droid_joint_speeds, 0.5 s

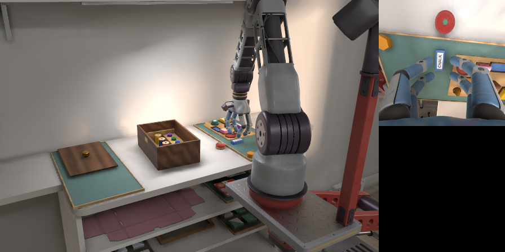R joints 111 27 119 0 34 -30, 130 -441 56, 0 0 -100, 15 -99 0, 32, tips 19 -24 146, 18 24 147, -18 24 146, -18 -24 146. Torso joints 359. Base. Camera 953 686 601, -43 -83 -35, -89 46 0

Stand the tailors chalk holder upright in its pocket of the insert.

[0.00, 0.01, 0.04, -0.01, -0.05, 0.16, 0.75, 0.000, 0.000, 0.000, 0.000, 0.000, 0.000, 0.000, 0.000, 0.000, 0.000, 0.000, 0.000, 0.000, 0.000, 0.000, 0.000]
